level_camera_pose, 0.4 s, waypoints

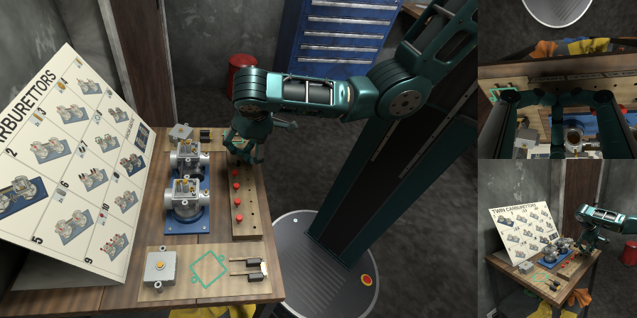R 49 479 476, -12 99 1, -50 -5 -86, 3, tips 0 -11 136, 10 6 137, -6 4 136. Base. Camera 520, 5 72 69, 100 -8 0
R512620369488599501450495414003t500500500i500500500m500500500 B500500500

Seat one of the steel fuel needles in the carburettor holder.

R508613363458591502422465448002t500500499i499499499m501500499
